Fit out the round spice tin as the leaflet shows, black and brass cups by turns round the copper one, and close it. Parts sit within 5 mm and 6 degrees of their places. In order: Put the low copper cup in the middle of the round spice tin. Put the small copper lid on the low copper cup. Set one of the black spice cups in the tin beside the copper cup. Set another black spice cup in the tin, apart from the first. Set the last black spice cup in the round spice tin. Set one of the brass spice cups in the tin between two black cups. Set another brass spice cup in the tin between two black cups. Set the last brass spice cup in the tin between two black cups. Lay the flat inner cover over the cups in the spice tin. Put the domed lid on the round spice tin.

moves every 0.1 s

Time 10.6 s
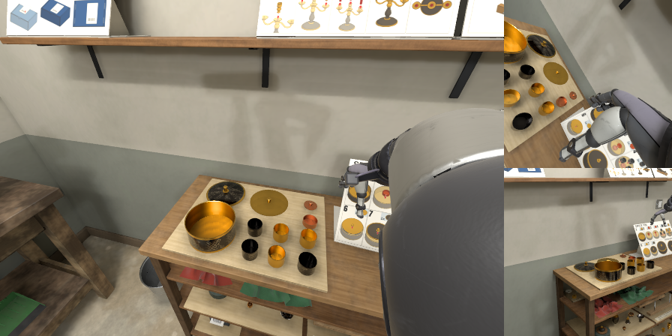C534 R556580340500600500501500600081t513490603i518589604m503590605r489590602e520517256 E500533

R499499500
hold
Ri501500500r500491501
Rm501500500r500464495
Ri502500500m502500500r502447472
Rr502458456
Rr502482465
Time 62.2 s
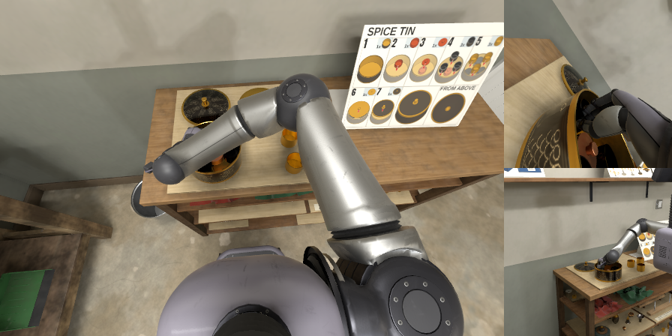C564 R459634335512594531510468594000t513533604i519546605m505544606r492536547e518565310 E495564

hold
Rt499508497i500495498r500500499
hold
hold
R500499500t500504499i500498500m500497499
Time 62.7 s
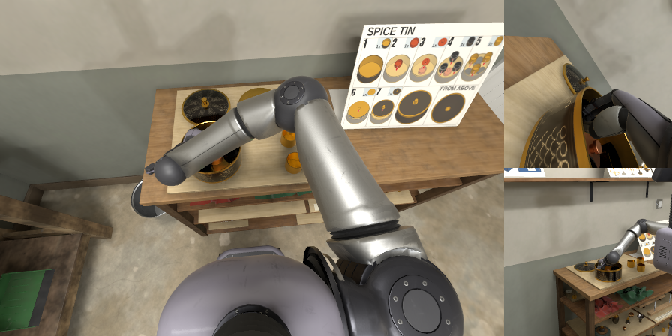C564 R459635335512594531510468594000t513533604i520545605m505544606r492536547e518565310 E495564

R500498499t500501500i499501500m500499500r500500501
R500497499t500499500i499502500m500501500
R500497499t500498500i500503500m500503500
R500494500t500496500i500504500m500504499
R499490500t500492500i500507500m500510499r500499502
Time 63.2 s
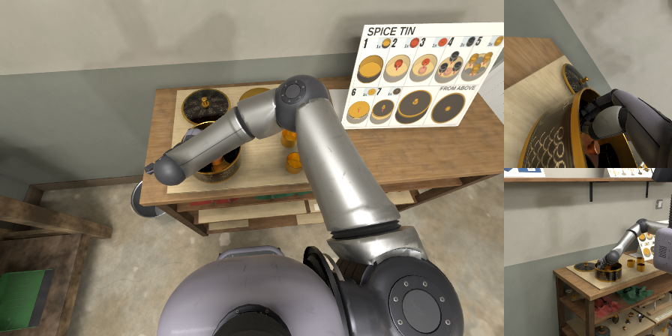C564 R459634335512594531510468594006t513530604i519549606m505547606r492536547e518564310 E495564

R500482499t500489500i500511500m500513500r500499504
R502474499t500492500m500510500r500498505e509488501
R512464500r500499505
R525460502t500498500r500499504
R543467503499500501500
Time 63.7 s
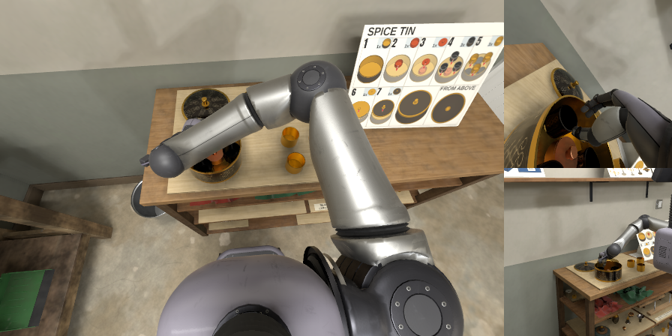C564 R463622335512594531510468594027t513520604i519560606m505560605r492534554e524558310 E495564

R557480503
R565493503498500502500e566488498
R567500504e569495494
R567504504499501502500e569497488
R567505504499501502500e568498481
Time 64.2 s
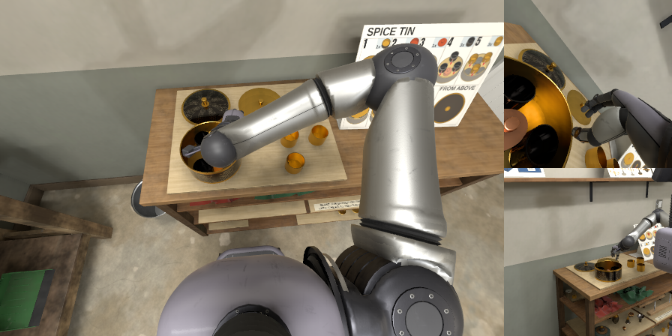C564 R490618337509595530510470595028t512519604i519560606m505560605r492534555e552552309 E495564

R567505504e568499475
R567505504498500501500e571501467
R567505504498500501500e569506460
R567505503498500502500
R567505503
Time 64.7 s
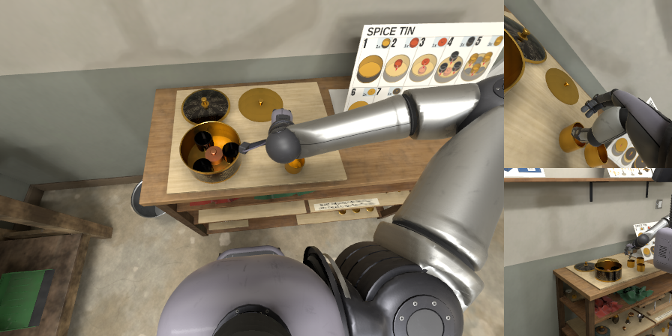C564 R519620339506596527511472595028t512519604i519560606m505560605r492534555e582553294 E495564

R566505503499500501500
R565506503499500501500
R561508503
R550512503499501502500
R536515502
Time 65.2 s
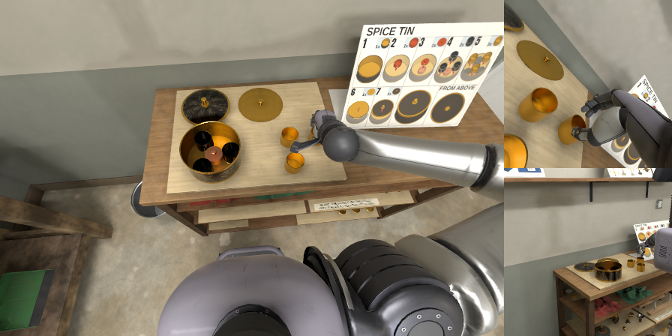C564 R545623341504596526511474596028t512519604i519560606m505560605r492534555e602564267 E495564

R519515501
R508512501
hold
hold
hold
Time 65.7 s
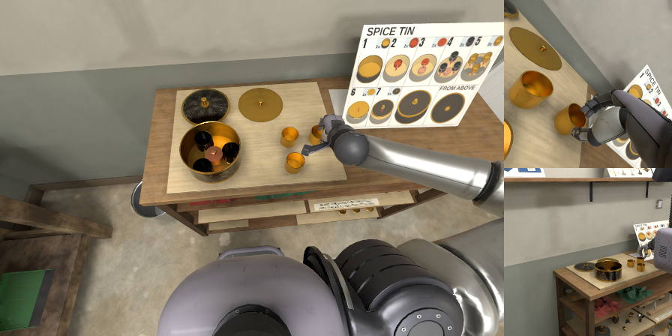C564 R552629341503597525512474596028t512519604i519560606m505560605r492534555e604567263 E495564

hold
R499505500t500505500i500494500m500495500
R499510500
R499513500t500505500i500494500m500495500
R499513500t500504500i500494500m500494500
R499512500500499500500t500504500i500494500m500494500
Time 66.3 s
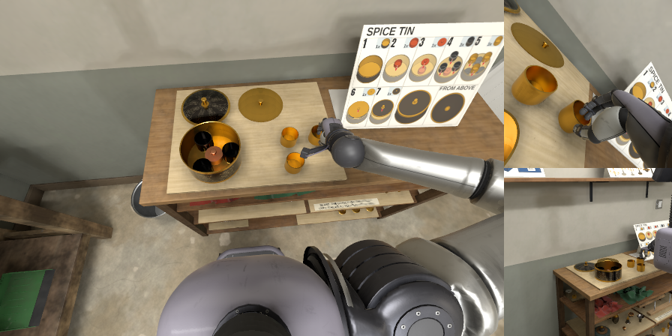C564 R552632341504597525513474596017t513524604i519554606m505554605r492534555e603567265 E495564

R499510500t500504500i500494500m500494500
R499507500t500504500i500494500m500494500
Rt500504500i500494500m500494500
Rt500505500i500494499m500494499
Rt500505500i500496499
